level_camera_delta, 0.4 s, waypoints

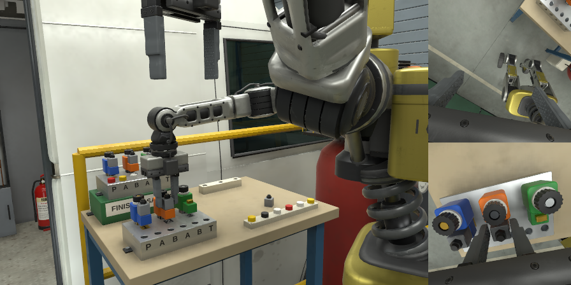R -128 289 820, 0 100 0, 84 0 54, 33. L -37 -21 477, 0 100 0, 55 0 84, 110. Base. Camera 391, 0 17 99, 100 2 0

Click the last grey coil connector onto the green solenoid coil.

R500476500 L500500500 B500500500
